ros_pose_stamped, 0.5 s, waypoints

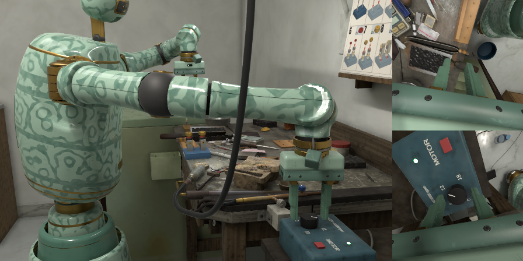R 635 -482 48, 0 -2 -100, -100 1 0, 48. L 380 262 196, -1 1 -100, -99 -16 1, 26. Base. Camera 431 -1193 376, -2 98 -22, 100 1 -2
right_pose: {position: {x: 0.6346, y: -0.4821, z: 0.0475}, orientation: {x: 0.702, y: -0.712, z: 0.007, w: 0.010}}
right_gripper: {position: 0.0477}
left_pose: {position: {x: 0.3801, y: 0.2615, z: 0.1960}, orientation: {x: 0.762, y: -0.647, z: -0.005, w: 0.001}}
left_gripper: {position: 0.0264}
base: {forward: 0.0000, left: 0.0000, turn_left: 0.000}

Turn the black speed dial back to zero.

right_pose: {position: {x: 0.6346, y: -0.4821, z: 0.0395}, orientation: {x: 0.701, y: -0.713, z: 0.006, w: 0.008}}
right_gripper: {position: 0.0270}
left_pose: {position: {x: 0.3797, y: 0.2609, z: 0.1958}, orientation: {x: 0.763, y: -0.647, z: -0.005, w: 0.000}}
left_gripper: {position: 0.0274}
base: {forward: -0.0001, left: 0.0000, turn_left: 0.001}
